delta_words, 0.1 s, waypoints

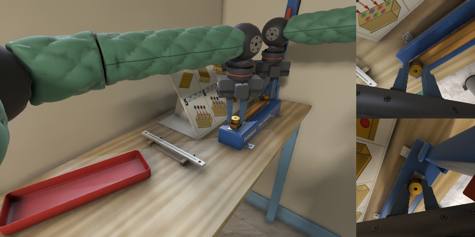R 305 280 688, -1 100 1, 100 1 -3, 24. L 155 281 524, 0 100 0, 100 0 -3, 24. Camera 369, -2 47 88, 100 5 0

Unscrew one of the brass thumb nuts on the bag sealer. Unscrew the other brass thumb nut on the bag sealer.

R down 3 near 1 cw 5 open 10 L right 2 down 2 cw 5 open 5
